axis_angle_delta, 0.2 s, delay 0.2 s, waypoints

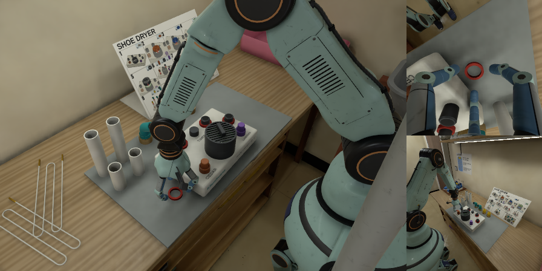R 381 182 47, 0 0 -100, 85 52 0, 64, tips 0 -39 147, 35 20 147, -35 20 147. Base. Camera 2 531 756, 44 -56 -70, -78 -62 1

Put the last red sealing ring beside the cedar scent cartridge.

position: 0.0 0.0 -2.5; rotation: -1.00 0.04 0.03 0.7; gripper: 4.8; thumb: 0.0 1.0 0.0; index: -0.5 -0.3 0.0; middle: 0.8 -0.5 0.0
base: 0.0 0.0 0.0
